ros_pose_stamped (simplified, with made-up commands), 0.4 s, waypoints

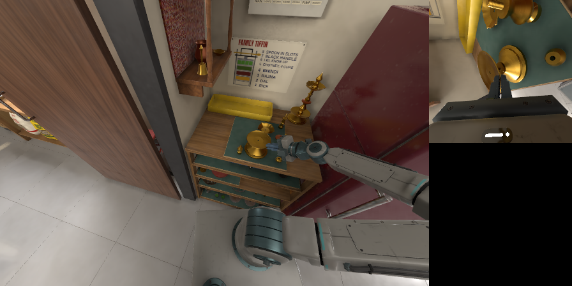R 444 -146 109, 64 48 -61, -49 -36 -80, 3. Base. Camera 1 147 671, 65 -2 -76, -4 -100 0
pose: {position: {x: 0.4442, y: -0.1463, z: 0.1089}, orientation: {x: -0.800, y: 0.403, z: -0.198, w: 0.398}}
gripper: {position: 0.0033}
base: {forward: 0.0000, left: 0.0000, turn_left: 0.000}

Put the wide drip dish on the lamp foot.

pose: {position: {x: 0.4432, y: -0.1464, z: 0.1047}, orientation: {x: -0.799, y: 0.401, z: -0.200, w: 0.402}}
gripper: {position: 0.0000}
